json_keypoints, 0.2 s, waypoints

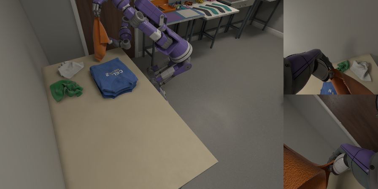R 652 75 938, 94 27 -18, 29 -95 11, 0, tips 17 44 122, 21 58 125, 4 57 124, -13 54 122. L 645 143 1216, 23 23 -95, -65 -69 -32, 2, tips 14 -42 122, 20 -59 125, 4 -60 125, -13 -55 122. Base. Camera 503 1441 1697, -11 -68 -73, -99 14 2
{"right": {"points": [538.9, 42.7, 960.4, 649.3, 84.7, 937.1, 655.2, 65.7, 939.3], "thumb": [16.5, 44.2, 122.1], "index": [21.3, 58.0, 124.8], "middle": [4.5, 56.9, 124.2], "ring": [-12.6, 54.3, 121.8]}, "left": {"points": [617.8, 115.7, 1329.5, 637.9, 135.4, 1212.3, 652.3, 150.9, 1219.5], "thumb": [14.5, -42.3, 122.1], "index": [20.5, -58.8, 125.2], "middle": [3.8, -60.3, 125.4], "ring": [-12.8, -54.6, 121.8]}, "base": [0.0, 0.0, 0.000]}

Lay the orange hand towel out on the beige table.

{"right": {"points": [539.4, 11.5, 981.4, 646.3, 56.3, 948.8, 653.3, 38.0, 952.6], "thumb": [17.3, 58.2, 116.0], "index": [20.5, 47.2, 120.7], "middle": [4.0, 54.1, 123.0], "ring": [-12.6, 55.5, 121.8]}, "left": {"points": [611.9, 117.3, 1327.1, 635.3, 137.0, 1210.6, 648.9, 150.0, 1217.2], "thumb": [17.4, -56.5, 116.1], "index": [20.1, -47.5, 120.5], "middle": [4.4, -54.0, 123.1], "ring": [-12.7, -54.8, 121.5]}, "base": [0.0, -0.1, 0.000]}
